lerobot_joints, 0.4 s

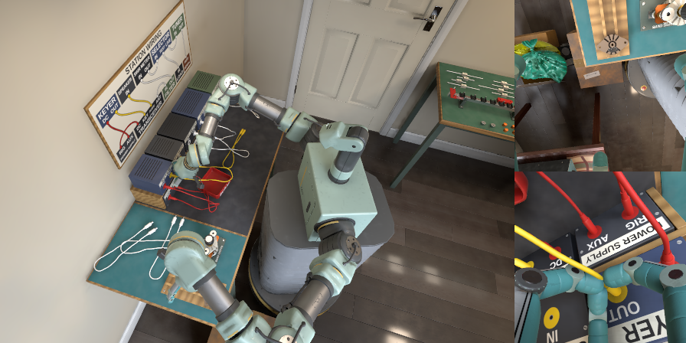R joints 108 33 -115 108 95 -89 95, 580 -191 120, 46 -18 -87, 88 23 42, 1, tips 0 -5 130, 12 4 132, -7 1 130. L joints 121 48 -93 97 -118 136 -90, 457 283 310, 0 0 -100, 0 -100 0, 142, tips 0 82 147, 71 -41 147, -71 -41 147. Torso joints 260. Base. Camera 352 508 1190, -8 -55 -83, -100 6 5
{"right_j1.pos": 107.9, "right_j2.pos": 32.5, "right_j3.pos": -115.0, "right_j4.pos": 107.9, "right_j5.pos": 95.2, "right_j6.pos": -88.7, "right_j7.pos": 95.1, "right_grip.pos": 1, "right_thumb_x.pos": 0.0, "right_thumb_y.pos": -5.4, "right_thumb_z.pos": 130.5, "right_index_x.pos": 12.3, "right_index_y.pos": 4.3, "right_index_z.pos": 132.3, "right_middle_x.pos": -7.3, "right_middle_y.pos": 1.4, "right_middle_z.pos": 130.2, "left_j1.pos": 120.5, "left_j2.pos": 48.4, "left_j3.pos": -93.0, "left_j4.pos": 97.0, "left_j5.pos": -118.0, "left_j6.pos": 136.0, "left_j7.pos": -89.5, "left_grip.pos": 100, "left_thumb_x.pos": 0.0, "left_thumb_y.pos": 82.0, "left_thumb_z.pos": 146.6, "left_index_x.pos": 71.1, "left_index_y.pos": -41.0, "left_index_z.pos": 146.5, "left_middle_x.pos": -71.1, "left_middle_y.pos": -41.0, "left_middle_z.pos": 146.5, "t1.pos": 260.2, "forward.pos": 0.0, "left.pos": 0.0, "turn_left.pos": 0.0}

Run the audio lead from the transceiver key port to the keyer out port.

{"right_j1.pos": 106.8, "right_j2.pos": 32.7, "right_j3.pos": -114.4, "right_j4.pos": 104.5, "right_j5.pos": 94.0, "right_j6.pos": -87.7, "right_j7.pos": 92.3, "right_grip.pos": 14, "right_thumb_x.pos": 0.0, "right_thumb_y.pos": 14.9, "right_thumb_z.pos": 112.5, "right_index_x.pos": -16.2, "right_index_y.pos": -9.4, "right_index_z.pos": 101.0, "right_middle_x.pos": 16.9, "right_middle_y.pos": -9.6, "right_middle_z.pos": 104.1, "left_j1.pos": 120.3, "left_j2.pos": 48.0, "left_j3.pos": -93.2, "left_j4.pos": 96.3, "left_j5.pos": -118.1, "left_j6.pos": 135.9, "left_j7.pos": -89.8, "left_grip.pos": 100, "left_thumb_x.pos": 0.0, "left_thumb_y.pos": 82.0, "left_thumb_z.pos": 146.6, "left_index_x.pos": 71.1, "left_index_y.pos": -41.0, "left_index_z.pos": 146.5, "left_middle_x.pos": -71.1, "left_middle_y.pos": -41.0, "left_middle_z.pos": 146.5, "t1.pos": 260.1, "forward.pos": -0.1, "left.pos": 0.0, "turn_left.pos": 0.0}
